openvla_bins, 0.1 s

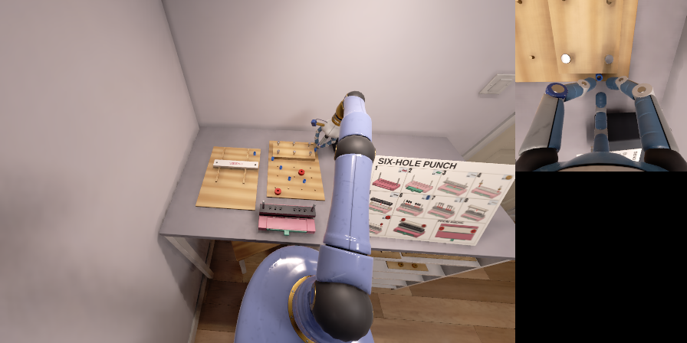R 296 -131 927, -24 51 82, 53 -64 55, 18, tips 0 -17 146, 15 8 147, -15 8 147. Base. Head 5 52. Camera 703, 0 -62 -78

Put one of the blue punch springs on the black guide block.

128 131 132 126 129 127 33 128 128 128 128 128 128 128 128 128 128 128 128 128 128
